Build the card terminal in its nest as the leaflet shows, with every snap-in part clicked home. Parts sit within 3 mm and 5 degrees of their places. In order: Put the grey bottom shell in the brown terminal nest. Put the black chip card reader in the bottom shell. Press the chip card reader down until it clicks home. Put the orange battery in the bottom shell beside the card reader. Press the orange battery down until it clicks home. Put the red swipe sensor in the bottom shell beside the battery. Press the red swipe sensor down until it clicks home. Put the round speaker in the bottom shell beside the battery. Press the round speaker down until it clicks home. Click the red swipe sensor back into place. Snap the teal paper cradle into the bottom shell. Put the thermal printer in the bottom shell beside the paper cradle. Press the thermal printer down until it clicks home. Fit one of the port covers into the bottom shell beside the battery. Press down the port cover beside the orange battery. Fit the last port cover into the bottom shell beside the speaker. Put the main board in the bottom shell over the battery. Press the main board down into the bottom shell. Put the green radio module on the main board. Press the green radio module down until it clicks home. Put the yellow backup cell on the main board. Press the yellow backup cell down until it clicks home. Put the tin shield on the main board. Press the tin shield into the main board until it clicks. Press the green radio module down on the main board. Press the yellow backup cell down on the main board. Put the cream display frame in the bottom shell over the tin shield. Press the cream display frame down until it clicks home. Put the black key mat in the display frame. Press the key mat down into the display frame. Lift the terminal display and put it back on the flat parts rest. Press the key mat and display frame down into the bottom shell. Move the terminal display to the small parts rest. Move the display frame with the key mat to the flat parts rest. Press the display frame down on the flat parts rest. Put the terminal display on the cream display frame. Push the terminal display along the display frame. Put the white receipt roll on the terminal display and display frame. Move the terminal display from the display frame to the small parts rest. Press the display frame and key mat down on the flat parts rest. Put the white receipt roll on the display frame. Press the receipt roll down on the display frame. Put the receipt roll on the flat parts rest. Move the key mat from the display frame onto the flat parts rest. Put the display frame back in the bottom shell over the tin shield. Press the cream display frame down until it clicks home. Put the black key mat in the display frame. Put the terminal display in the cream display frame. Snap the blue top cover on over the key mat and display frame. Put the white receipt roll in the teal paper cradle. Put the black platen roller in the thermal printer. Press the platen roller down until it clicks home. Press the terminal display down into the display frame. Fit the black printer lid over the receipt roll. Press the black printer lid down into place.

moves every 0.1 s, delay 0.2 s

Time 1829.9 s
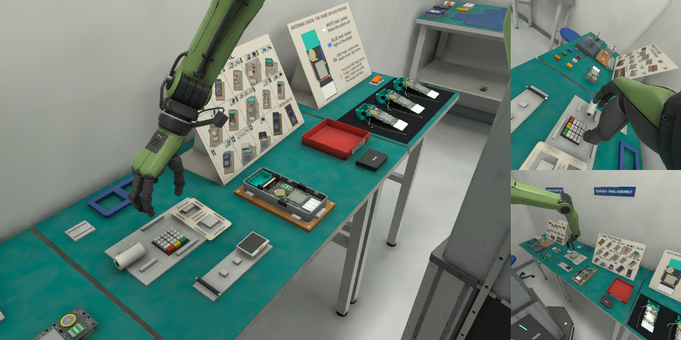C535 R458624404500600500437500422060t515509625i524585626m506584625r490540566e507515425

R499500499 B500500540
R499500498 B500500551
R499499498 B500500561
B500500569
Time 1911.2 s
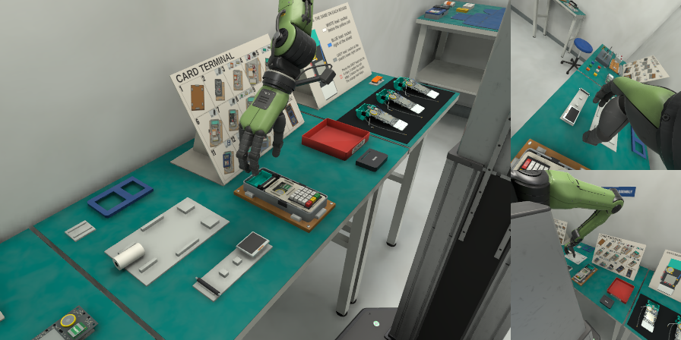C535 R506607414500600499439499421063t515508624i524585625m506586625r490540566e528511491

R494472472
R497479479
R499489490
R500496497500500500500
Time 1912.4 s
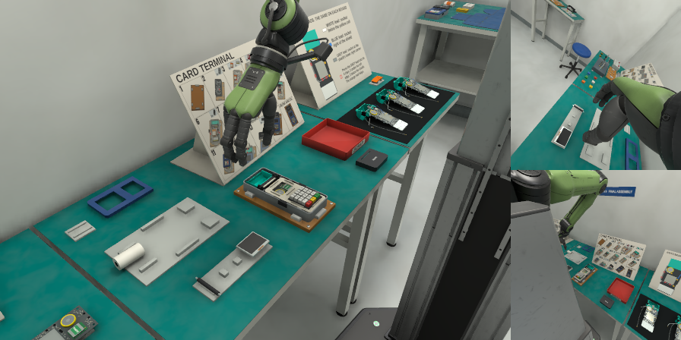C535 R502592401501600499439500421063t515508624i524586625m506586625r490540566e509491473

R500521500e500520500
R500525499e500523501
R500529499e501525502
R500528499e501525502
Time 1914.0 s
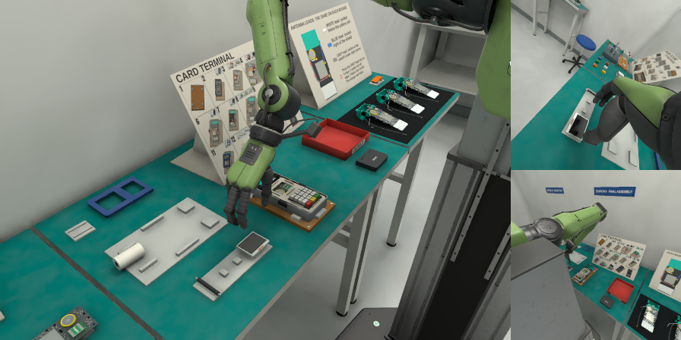C535 R502630401502600499439500421063t515508624i524586625m506586625r490540566e509528473

R500525497e500523500
R500523497e499522499
R500519498e498520497
R500514498e499514498
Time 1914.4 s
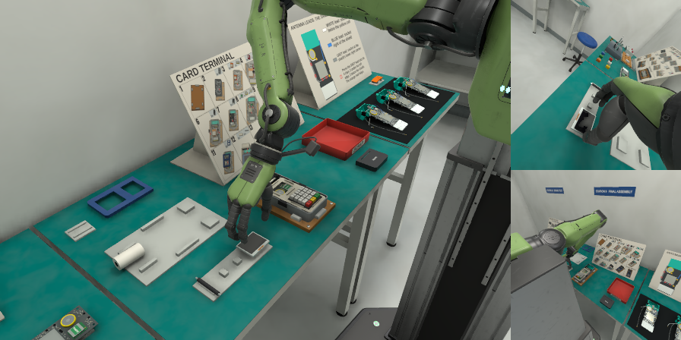C535 R502640401502600499439500421063t515508624i524586625m506586625r490540566e509538473

R500507499
hold
hold
hold
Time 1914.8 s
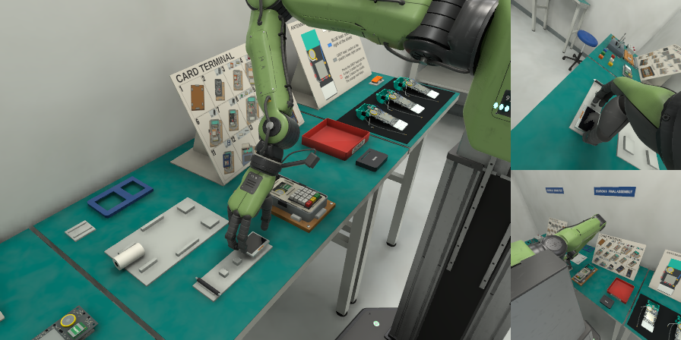C535 R502645400501600499439500421063t515508624i524586625m506586625r490540566e509544472

hold
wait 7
R500501500
R500503500
R500504500
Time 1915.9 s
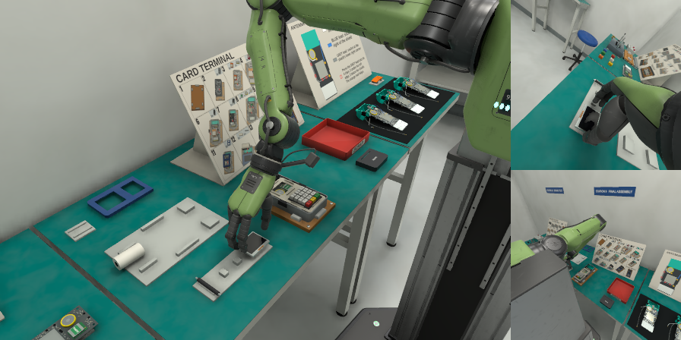C535 R502645401501600499439500421063t515508624i524586625m506586625r490540566e509544473

R500504500
R500504500
R501504500
R501504500
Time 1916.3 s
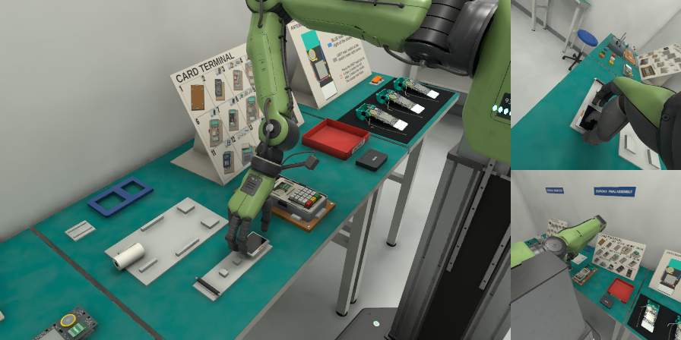C535 R502647401501600499439500421063t515508624i524586625m506586625r490540566e509545473

R500504500
R500505500
R500504499
R500503499
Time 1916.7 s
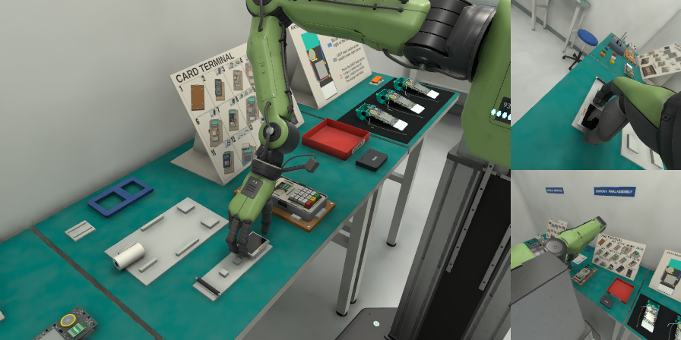C535 R502648401501600499439500421063t515508624i524586625m506586625r490540566e509547473

R500502500
hold
hold
hold
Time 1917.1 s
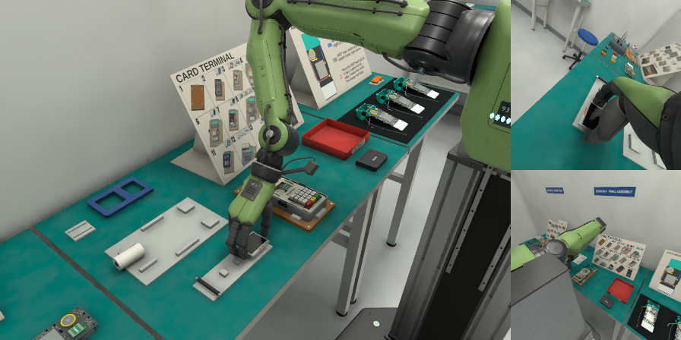C535 R502650401501600499439500421063t515508624i524586625m506586625r490540566e509548473

Rt500505500i500494500m500495500
hold
Ri500495500m500495500
Rt500504500i500497500m500496500
Rt500503500i500498500m500499500
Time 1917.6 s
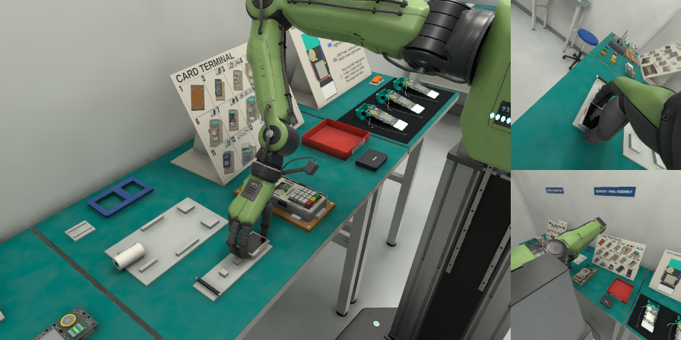C535 R502650401501600499439500421056t515511625i524581625m506583625r490540566e509549473

Rt500507499i500497500m500498499r500500498
Rt500512499i499495500m500496499r500500497
Rr500500497
Rt501512499i499492499m500494499r500500497
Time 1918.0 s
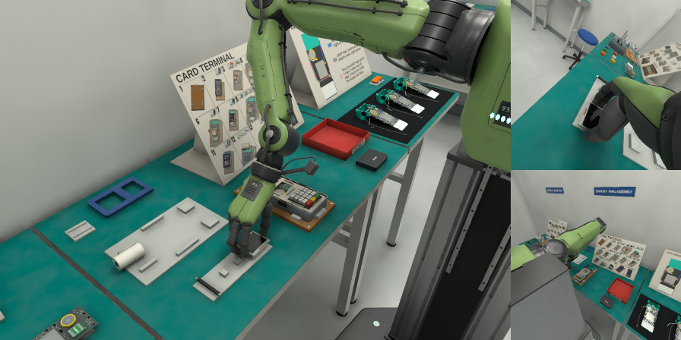C535 R502650401501600499439500421052t515513624i524580625m506581625r490540565e509549473

Rt501511499r500500497
Rr500500497
Rr500501497
hold
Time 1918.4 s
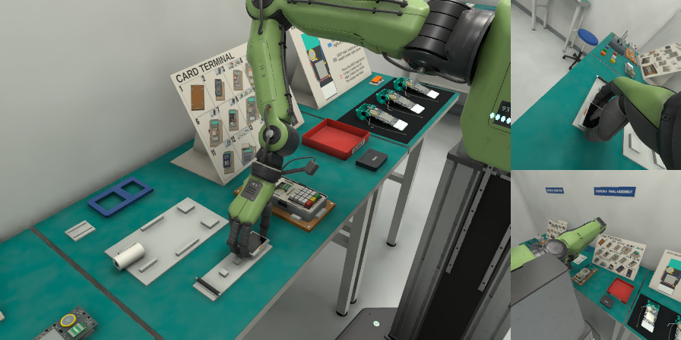C535 R502650401501600499439500421051t515513624i523579625m506580625r490540561e509549473

Rt501512499r500501497
hold
hold
Rr500501499
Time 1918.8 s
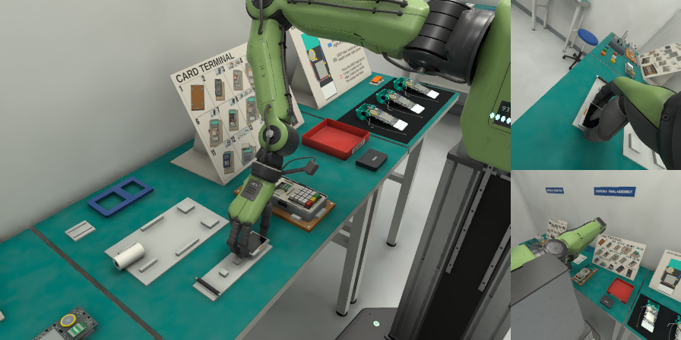C535 R502650401501600499439500421051t515513624i523579625m506580625r490542557e509549473

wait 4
R500498499
R500493499e499493499
R500487500e500487499
R500481500e500481500
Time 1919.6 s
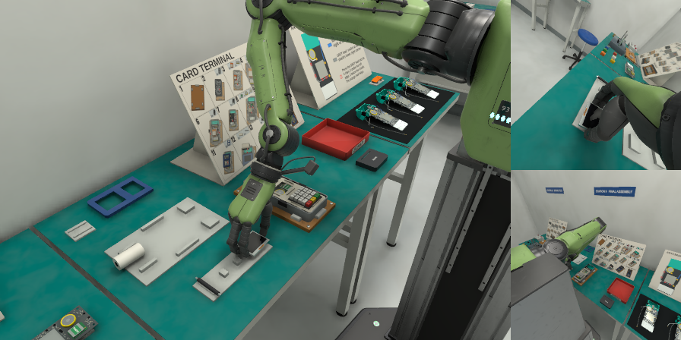C535 R502649401501600499439500421051t515513624i523579625m506580625r490543556e509548473

R501476501e500478500
R501472501e499476499
R500470501e499475498
R500472501e499476499
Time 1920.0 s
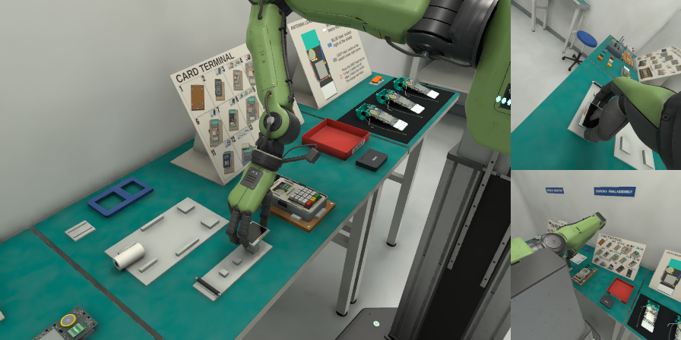C535 R502641400500600499439500421051t515513624i523579625m506580625r490543556e509541472

R500473502e499476499
R500474503e500477500
R500473503e500476499
R500473502e500477500
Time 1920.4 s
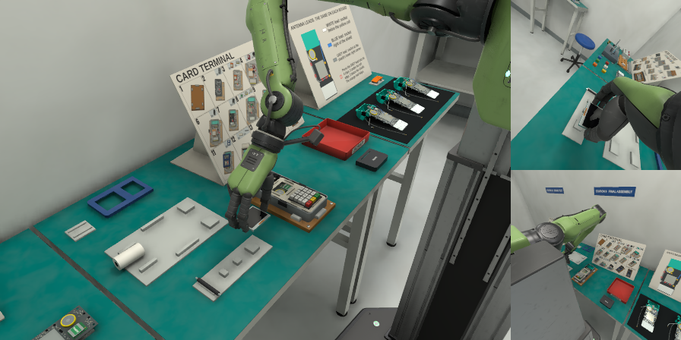C535 R502630400500600499438499421051t515513624i523579625m506580625r490543556e508531472

R500474502e500477500
R500474502e500477500
R500473503e500477500
R501474502e500477500
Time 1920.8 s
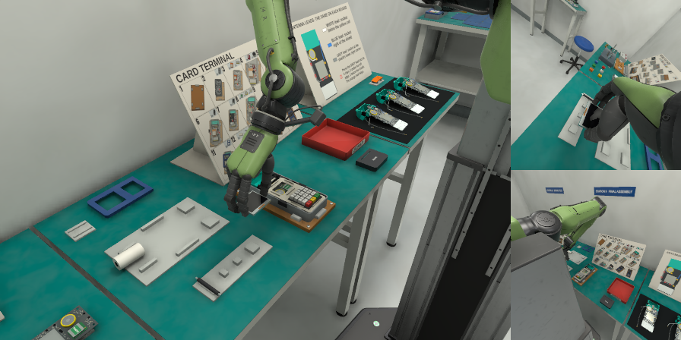C535 R502620400500600499438499421051t515513624i523579625m506580625r490543556e508521472

R501474502e500477500
R500474502e500476499
R500473502e500476499
R500474502e500477500
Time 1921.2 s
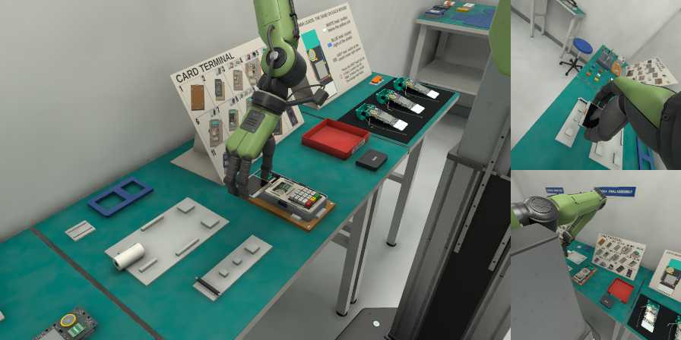C535 R502610400500600499438499421051t515513624i523579625m506580625r490543556e508511472

R500475502e500477500
R500478503e501478501
R500482502e501481502
R500489501
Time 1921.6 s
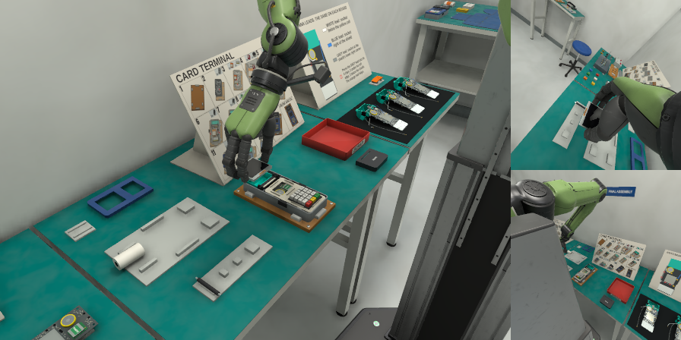C535 R502600400500600499438499421051t515513624i523579625m506580625r490543556e508501472

R500495500
R500499500
hold
hold
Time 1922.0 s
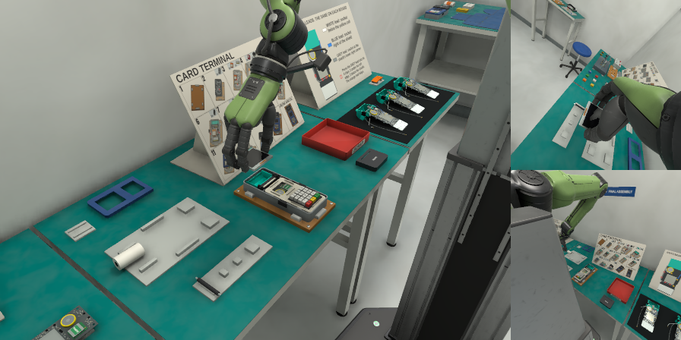C535 R502596401501600499439500421051t515513624i523579625m506580625r490543556e509496473

hold
R500500500
R500501501
R499503503
R499505506
R499509509
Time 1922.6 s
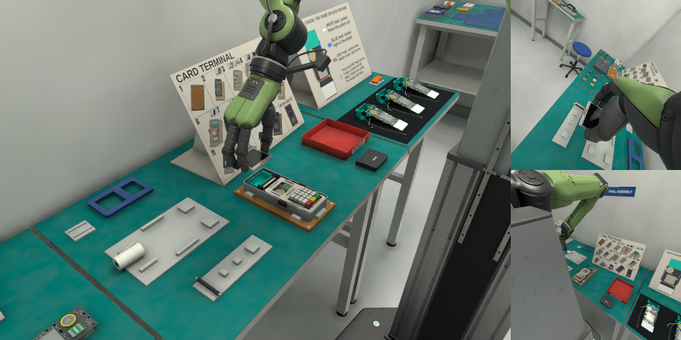C535 R502597401501600499439500421051t515513624i523579625m506580625r490543556e509496473

R499512512t502512499i500493500
R498517518
R498522522
R500524525
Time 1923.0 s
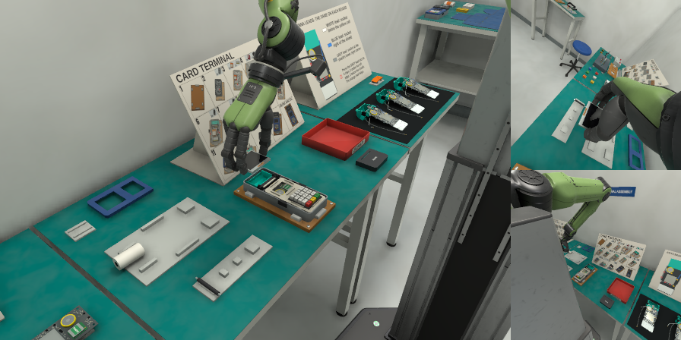C535 R501601405501600499439500421051t516513624i524579625m506580625r490543556e512500477

R503524526
R505524525500501500500
R507523524
R509523523
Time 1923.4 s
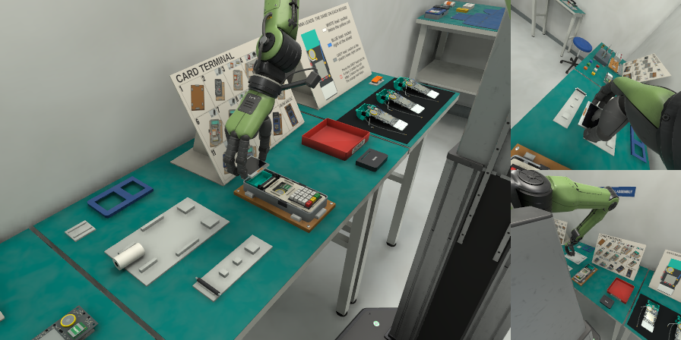C535 R501611416501600499439500421051t516513624i524579626m506580625r490543556e521509486

R511523523
R513523523
R514522523
R516521521
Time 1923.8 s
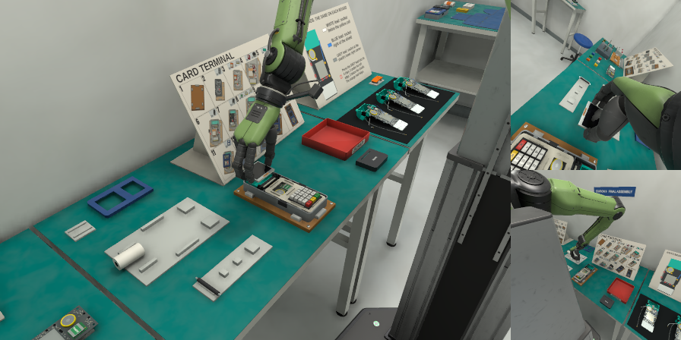C535 R505621426501600499438500421051t516513624i524579626m506580625r490543556e532518493

R517521520
R518521520501501500500
R519520519
R517516516
